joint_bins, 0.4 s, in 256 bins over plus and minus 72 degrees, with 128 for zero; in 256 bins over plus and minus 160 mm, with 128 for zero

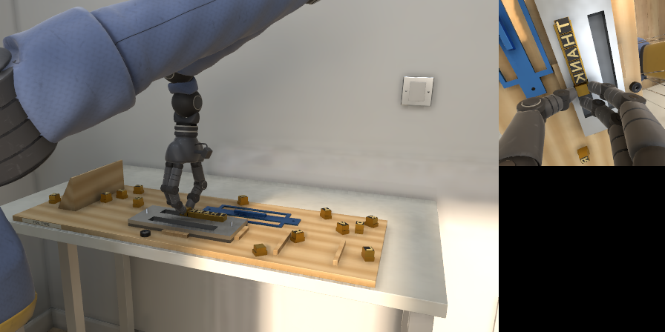R joints 117 26 -122 113 -65 22 8, 659 -100 58, -14 -3 -99, -96 25 13, 9, tips 0 -19 176, 15 19 178, -15 7 177. Torso joints 627. Base. Camera -232 -723 447, 87 42 -26, 44 -90 1

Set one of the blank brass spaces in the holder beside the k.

129 130 128 134 130 119 132 0 128 128 128 128 128 128 128 128 128 128 128 128 128
